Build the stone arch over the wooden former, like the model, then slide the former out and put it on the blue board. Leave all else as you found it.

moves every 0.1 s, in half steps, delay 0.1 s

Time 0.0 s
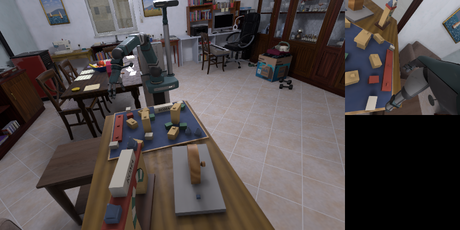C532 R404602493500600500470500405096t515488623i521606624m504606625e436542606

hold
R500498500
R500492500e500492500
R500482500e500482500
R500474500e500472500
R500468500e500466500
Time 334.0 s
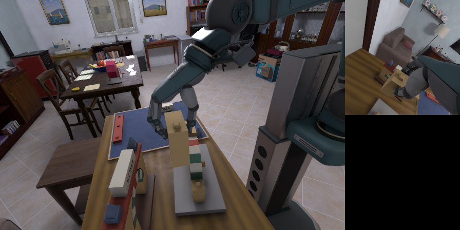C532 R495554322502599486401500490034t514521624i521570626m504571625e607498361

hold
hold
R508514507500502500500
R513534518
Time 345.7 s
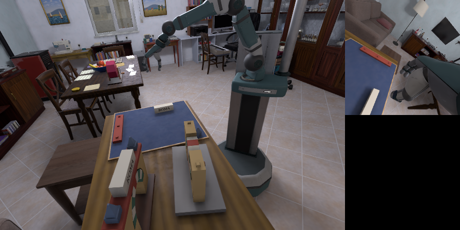C532 R461571500499600496400500503055t515512624i521582626m504582625e577501508

B543497433
B538497441
B531498451
B524498464
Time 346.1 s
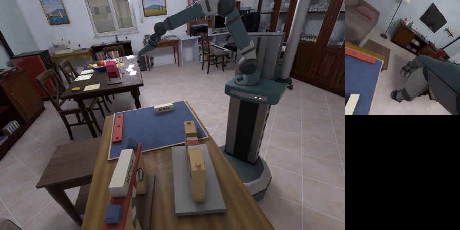C532 R448572521499600496403500526055t515512624i521582626m504582625e562501502

R504500501 B515499478
R502500498 B507499491
R502498498
hold
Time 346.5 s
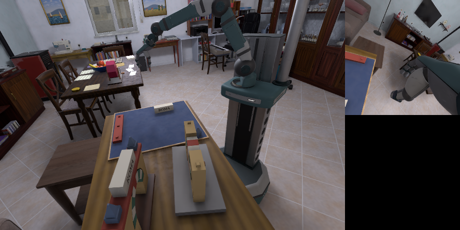C532 R446572525498600496405500531055t515512624i521582626m504582625e559501500

hold
hold
R487512487500496500500t500496500i500504500m500504500 B500500500
R473524473502492500500
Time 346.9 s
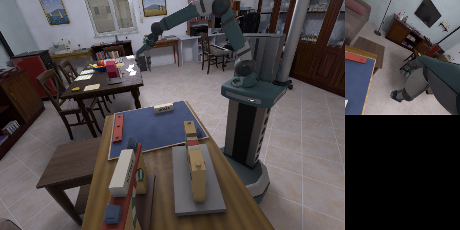C532 R446572525498600496405500531055t515512624i521582626m504582625e559501500

R458536457502488500500t500496500
R450542446502486500500
R445550435502484498500m500501500
R441554429502484498500
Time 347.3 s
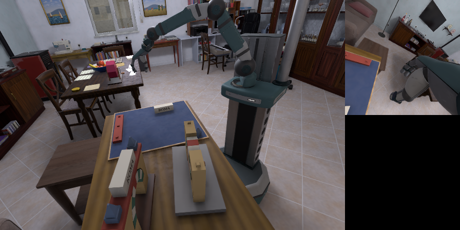C532 R438579517499600497403499523063t515508624i522586626m504586625e552505499

R442554423502482500500
R445554419502482502500
R447554418502482502500
R449554416502482500500
